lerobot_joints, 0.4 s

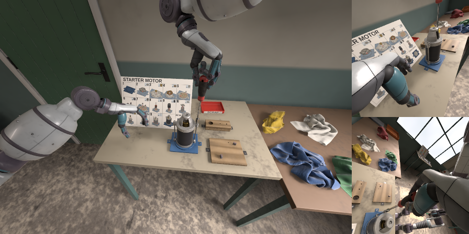R joints 150 11 -126 84 134 -114 170, 651 -52 373, -20 2 -98, -47 -88 8, 11, tips 22 37 152, 23 82 155, 9 55 79. L joints 49 56 -22 115 80 -70 5, 618 244 126, -18 -25 -95, -81 58 0, 84, tips 22 -6 153, 34 -110 155, 9 -110 154. Torso joints 467. Base. Camera 205 8 612, 73 7 -69, 9 -100 0
{"right_j1.pos": 149.8, "right_j2.pos": 11.0, "right_j3.pos": -126.0, "right_j4.pos": 83.9, "right_j5.pos": 134.2, "right_j6.pos": -113.5, "right_j7.pos": 169.8, "right_grip.pos": 9, "right_thumb_x.pos": 22.0, "right_thumb_y.pos": 37.3, "right_thumb_z.pos": 152.3, "right_index_x.pos": 23.4, "right_index_y.pos": 82.2, "right_index_z.pos": 154.6, "right_middle_x.pos": 8.9, "right_middle_y.pos": 55.3, "right_middle_z.pos": 78.5, "left_j1.pos": 48.9, "left_j2.pos": 56.2, "left_j3.pos": -22.3, "left_j4.pos": 115.4, "left_j5.pos": 79.7, "left_j6.pos": -70.1, "left_j7.pos": 5.2, "left_grip.pos": 71, "left_thumb_x.pos": 21.6, "left_thumb_y.pos": -5.9, "left_thumb_z.pos": 153.3, "left_index_x.pos": 33.5, "left_index_y.pos": -110.2, "left_index_z.pos": 154.7, "left_middle_x.pos": 8.8, "left_middle_y.pos": -110.4, "left_middle_z.pos": 154.3, "t1.pos": 466.9, "forward.pos": 0.0, "left.pos": 0.0, "turn_left.pos": 0.0}

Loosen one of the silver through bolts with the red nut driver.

{"right_j1.pos": 152.5, "right_j2.pos": 13.3, "right_j3.pos": -121.7, "right_j4.pos": 97.9, "right_j5.pos": 109.8, "right_j6.pos": -107.4, "right_j7.pos": 140.4, "right_grip.pos": 0, "right_thumb_x.pos": 27.3, "right_thumb_y.pos": 77.6, "right_thumb_z.pos": 135.0, "right_index_x.pos": 31.1, "right_index_y.pos": 40.6, "right_index_z.pos": 136.3, "right_middle_x.pos": 8.8, "right_middle_y.pos": 55.3, "right_middle_z.pos": 79.0, "left_j1.pos": 49.2, "left_j2.pos": 56.1, "left_j3.pos": -22.5, "left_j4.pos": 115.5, "left_j5.pos": 79.5, "left_j6.pos": -70.4, "left_j7.pos": 5.4, "left_grip.pos": 71, "left_thumb_x.pos": 21.7, "left_thumb_y.pos": -5.5, "left_thumb_z.pos": 153.3, "left_index_x.pos": 33.7, "left_index_y.pos": -110.0, "left_index_z.pos": 154.6, "left_middle_x.pos": 8.8, "left_middle_y.pos": -110.7, "left_middle_z.pos": 154.4, "t1.pos": 465.9, "forward.pos": 0.0, "left.pos": 0.1, "turn_left.pos": 0.0}
